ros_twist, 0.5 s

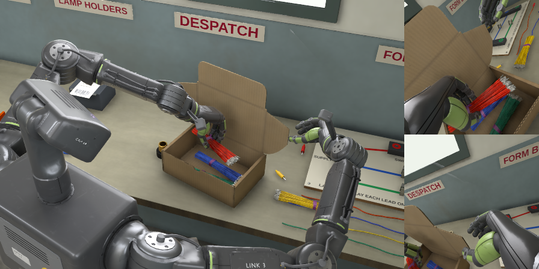R 641 -218 211, -1 84 -54, 100 2 3, 30, tips 15 24 124, 21 69 125, 4 69 125, -13 70 121, -28 72 110. L 562 0 133, 6 -3 -100, -93 36 -7, 20, tips 16 -26 124, 22 -62 126, 4 -61 125, -12 -59 122, -28 -57 110. Base. Camera -381 -629 1114, 62 44 -64, 57 -82 0

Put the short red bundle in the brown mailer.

right_twist: {linear: {x: 0.000, y: -0.001, z: 0.000}, angular: {x: 0.00, y: 0.00, z: 0.00}}
right_gripper: {position: 0.030}
right_thumb: {thumb_x: 0.000, thumb_y: 0.000, thumb_z: 0.000}
right_index: {index_x: 0.000, index_y: 0.000, index_z: 0.000}
right_middle: {middle_x: 0.000, middle_y: 0.000, middle_z: 0.000}
right_ring: {ring_x: 0.000, ring_y: 0.000, ring_z: 0.000}
right_little: {little_x: 0.000, little_y: 0.000, little_z: 0.000}
left_twist: {linear: {x: 0.009, y: 0.003, z: -0.142}, angular: {x: 0.00, y: 0.00, z: 0.00}}
left_gripper: {position: 0.005}
left_thumb: {thumb_x: -0.003, thumb_y: -0.001, thumb_z: 0.001}
left_index: {index_x: 0.000, index_y: 0.000, index_z: 0.000}
left_middle: {middle_x: 0.001, middle_y: 0.000, middle_z: 0.002}
left_ring: {ring_x: 0.000, ring_y: 0.000, ring_z: 0.000}
left_little: {little_x: 0.000, little_y: 0.000, little_z: 0.000}
cmd_vel: {linear: {x: 0.000, y: 0.000}, angular: {z: 0.000}}
